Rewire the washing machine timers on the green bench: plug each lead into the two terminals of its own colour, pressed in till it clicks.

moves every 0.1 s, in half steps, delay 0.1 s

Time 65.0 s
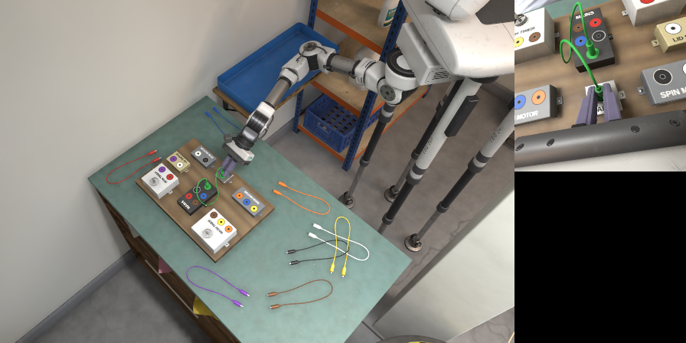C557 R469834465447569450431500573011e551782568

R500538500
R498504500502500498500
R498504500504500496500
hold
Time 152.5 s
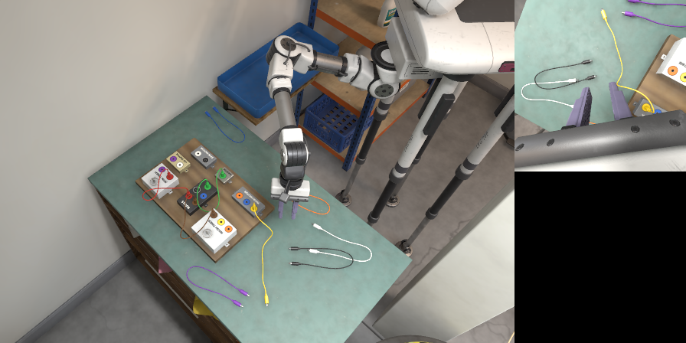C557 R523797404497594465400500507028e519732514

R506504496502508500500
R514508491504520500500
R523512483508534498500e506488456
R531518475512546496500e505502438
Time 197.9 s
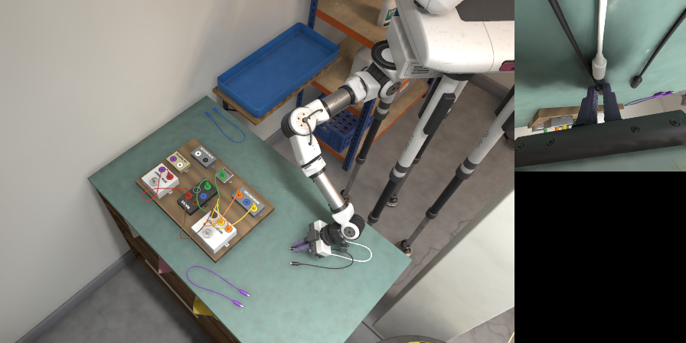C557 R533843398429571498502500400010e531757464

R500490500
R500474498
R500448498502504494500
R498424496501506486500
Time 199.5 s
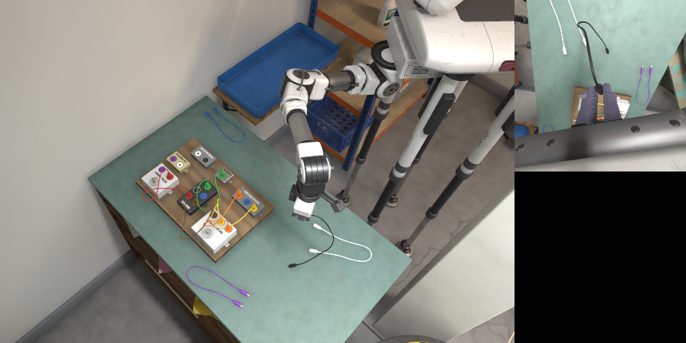C557 R531764390503600499465500406011e528731477

R499380484485518465500
R499382484485518465500
R499394486485518469500
R500412488485516475500
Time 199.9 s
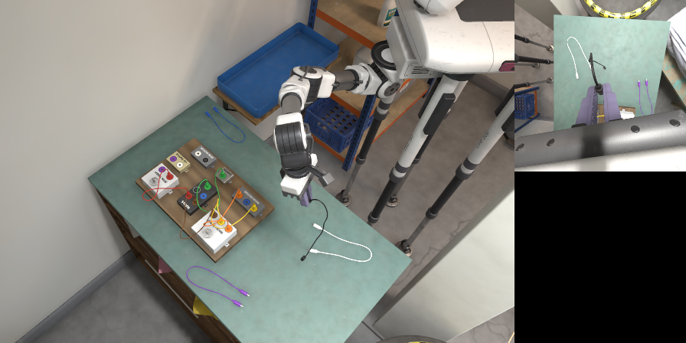C557 R531738386529594484453500412011e533724474

R500436490489510482500
R498460494494506488500
R500482496496504494500
hold
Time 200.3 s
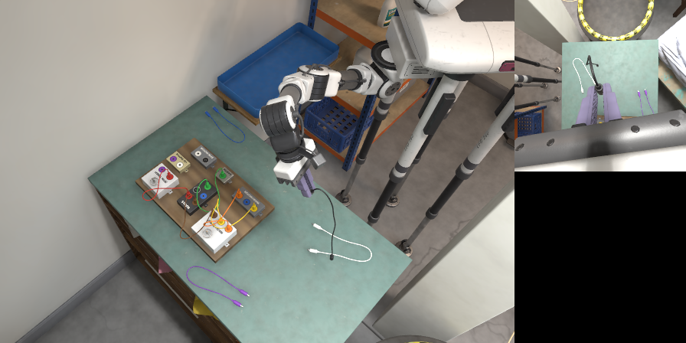C557 R531725385539589475446500416011e537720471

R500500500
R500500500
hold
R500500504
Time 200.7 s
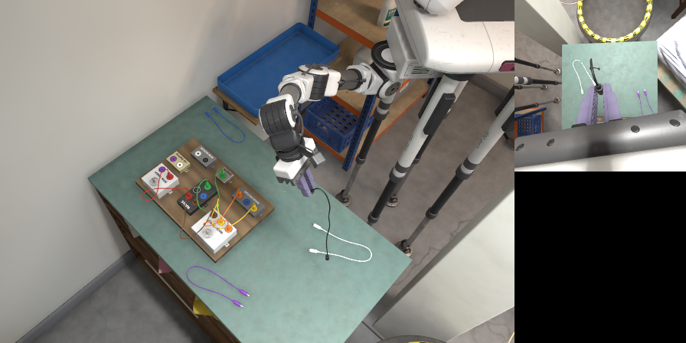C557 R531725385539589475446500416011e537720472

R499500512500502500500
R497502522500506498500
R495502534500510498500
R494500548500512498500
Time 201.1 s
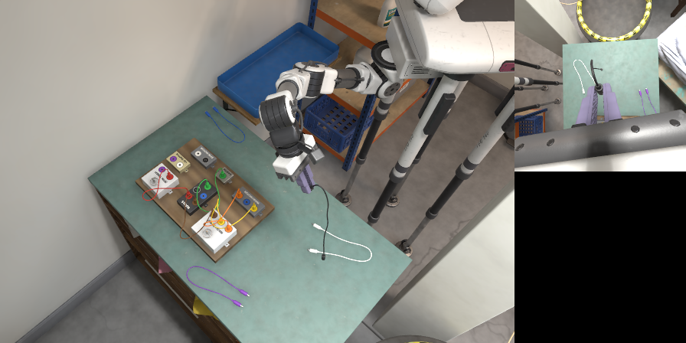C557 R531725388538588473443500418011e534721475

R492498558498514498500
R493500568498516498500
R491500576500516498500
R490500589500516498500
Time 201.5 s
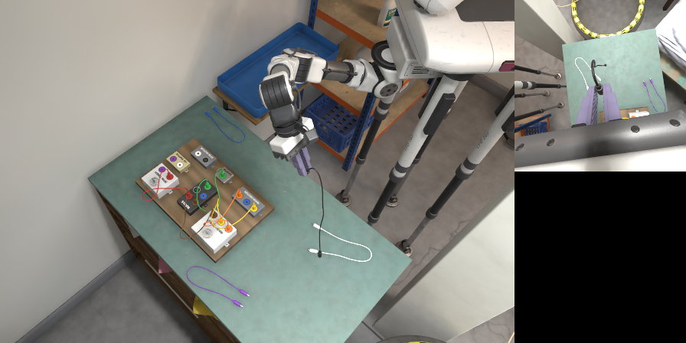C557 R529725401536588468434499425011e526723491

R488502601498518498500
R489500613498518496500
R487500623500516496500
R485500625500516498500
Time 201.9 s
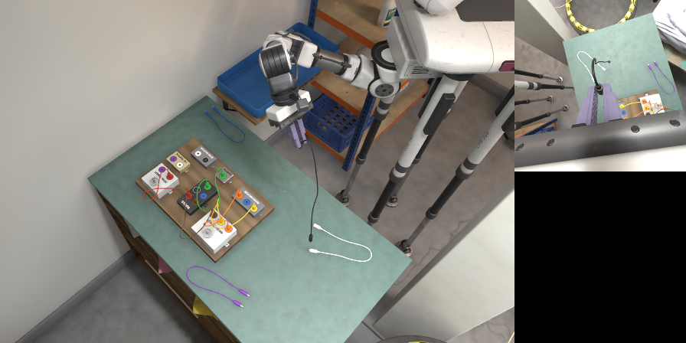C557 R527725424533587462425499434011e521727515

R485500621500516498500
R489500611500516498500
R490500598500516498500e528506599
R490500585500516498500e534498591
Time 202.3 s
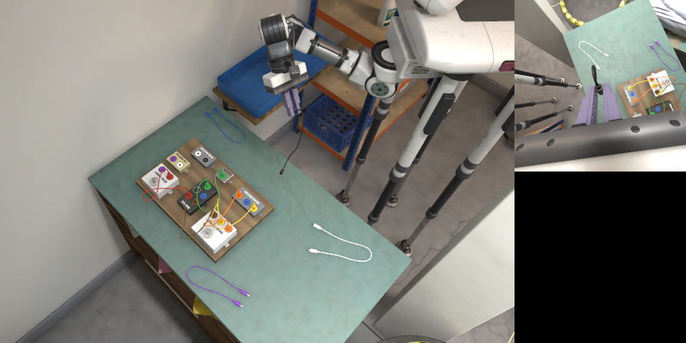C557 R524726449528586457417500444011e522732540

R491500572498516498500e531504575
R493506562498516498500
R492520554498514498500
R494540544498512498500
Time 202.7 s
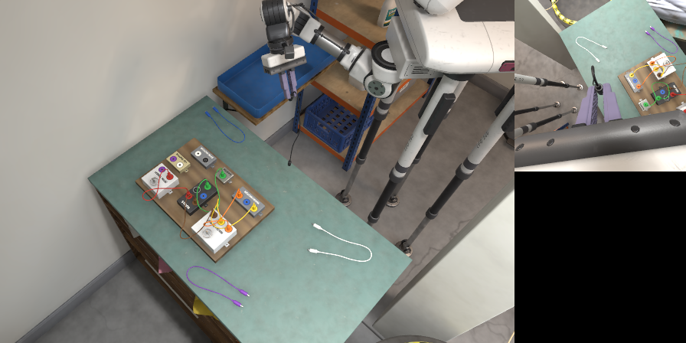C557 R522726465524585453411500455011e529733557

R495566530498510498500
R497592518498506498500
R498612508496504498500
R498622502496504498500
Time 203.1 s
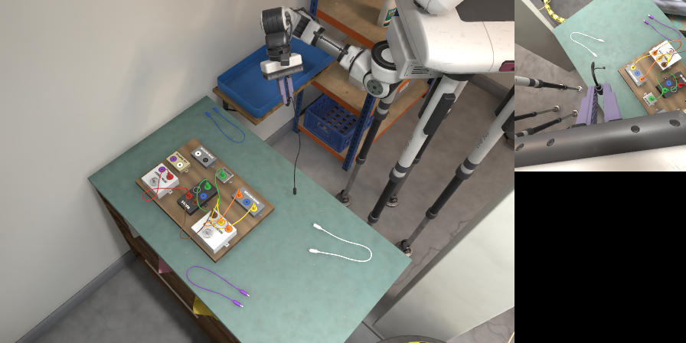C557 R521743471522583449408500461011e533745568

R492622502496502498500
R478612503494502498500
R458598506494504498500
R432580511494504498500
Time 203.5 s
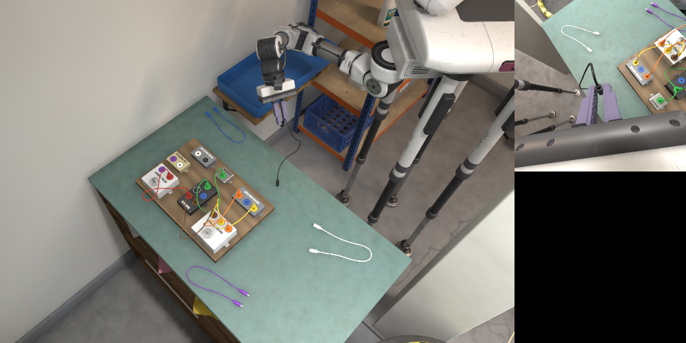C557 R518769471522581445407500463011e536765574

R408562514494504498500
R391552517494506498500
R383546519492506498500
R381544519492506498500
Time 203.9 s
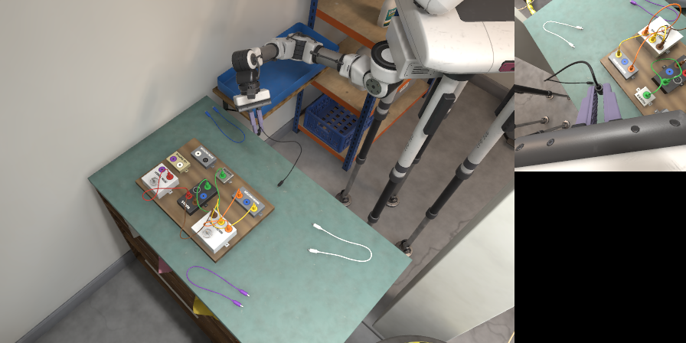C557 R501781474522578441406501465011e537776572

R379544519492506498500
R379544519492506498500
R381544517492506498500
R389548517494504500500
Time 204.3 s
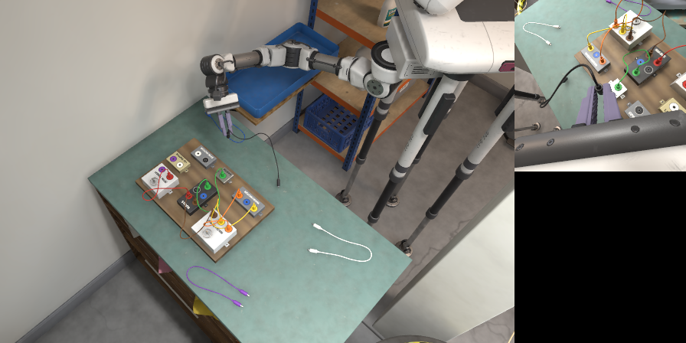C557 R472793479522573435405501469011e532778565

R404560514494504500500
R426574509496504500500
R452590506496504500500
R474592503
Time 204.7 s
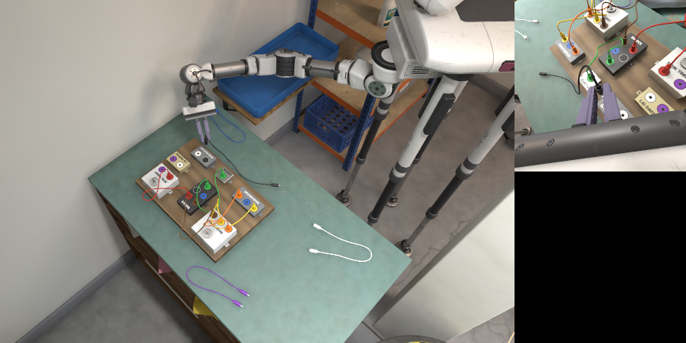C557 R454808482521570432404501471011e526779553

R488586500
R496566498
R500544500
R500524500
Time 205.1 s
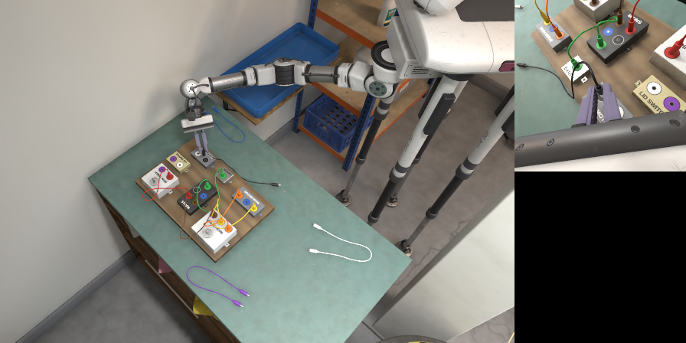C557 R452824482520570431404500472011e526786549

hold
hold
hold
R502500500
R504502500
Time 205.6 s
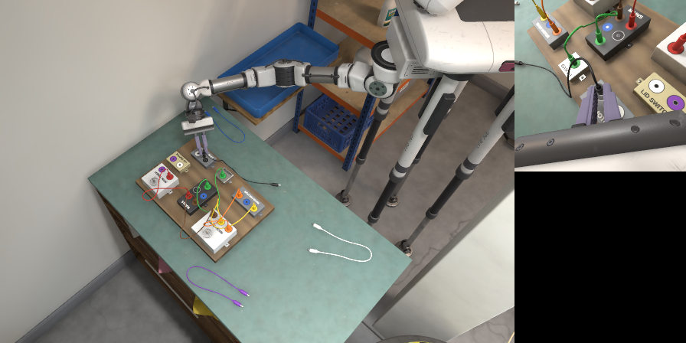C557 R452827482520570431404500472011e526787549

R504506500
R502510500
R500512500
R500512500
